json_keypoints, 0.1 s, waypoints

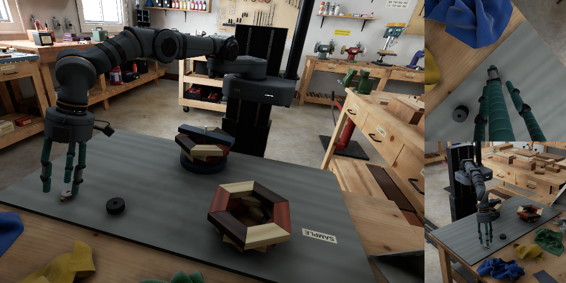R 738 -332 56, 26 -12 -96, 5 -99 14, 55. Base. Camera 1058 161 459, -85 -26 -47, -33 94 8
{"arm": {"points": [706.8, -317.1, 171.4, 735.8, -294.6, 51.1, 739.8, -369.0, 61.7]}, "base": [0.0, 0.0, 0.000]}

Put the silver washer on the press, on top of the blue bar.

{"arm": {"points": [708.9, -317.6, 162.4, 738.6, -295.6, 42.1, 742.0, -370.1, 53.0]}}
